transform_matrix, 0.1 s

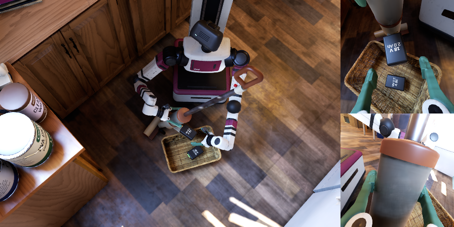R 404 -139 319, 14 95 -28, 99 -15 -4, 94. L 503 -26 235, -36 -55 -75, -83 55 -1, 100. Camera 1020 -202 2190, -32 0 -95, -2 100 1
right matrix: 0.084 0.987 0.137 0.404 0.270 -0.155 0.950 -0.139 0.959 -0.043 -0.279 0.319; gripper: 0.094
left matrix: -0.423 -0.833 -0.356 0.503 -0.623 0.552 -0.553 -0.026 0.658 -0.012 -0.753 0.235; gripper: 0.100

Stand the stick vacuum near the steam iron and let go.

right matrix: 0.093 0.986 0.138 0.403 0.277 -0.158 0.948 -0.142 0.956 -0.050 -0.288 0.318; gripper: 0.085
left matrix: -0.422 -0.834 -0.356 0.504 -0.624 0.552 -0.553 -0.021 0.657 -0.011 -0.753 0.239
